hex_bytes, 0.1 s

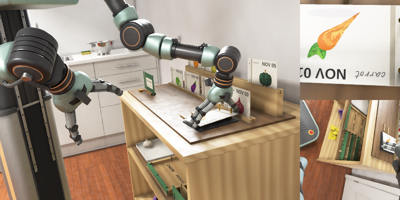R -148 202 619, 22 70 68, 62 -64 45, 126, tips 0 -75 146, 12 74 147, -12 74 147. L 196 362 919, -14 94 30, 92 1 39, 126, tips 0 92 134, 12 -88 137, -12 -90 135. Base. Camera 390, -3 28 96, 100 10 0

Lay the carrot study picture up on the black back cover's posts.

8008008008008008000008008008008008008008008008008448047768018177F30008008008008007EE7F2800800800800800800
